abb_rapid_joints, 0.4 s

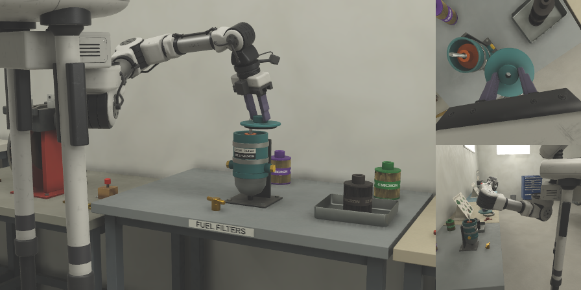R joints -49 107 73 120 -95 -91 -74, 686 -101 283, 33 0 -94, 0 -100 0, 41. Torso joints 606. Base. Camera -427 -1352 466, 60 78 -16, 79 -61 0
MoveAbsJ [-49.0,107.3,72.5,120.1,-95.2,-90.6,-73.7], vmax, fine, tool0;
g_MoveTo 41.4;
Set_torso [606.4];
Set_base [0.0,0.0,0.0];

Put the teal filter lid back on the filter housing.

MoveAbsJ [-54.0,105.9,68.7,112.4,-95.7,-94.4,-62.9], vmax, fine, tool0;
g_MoveTo 31.4;
Set_base [0.1,0.0,0.0];
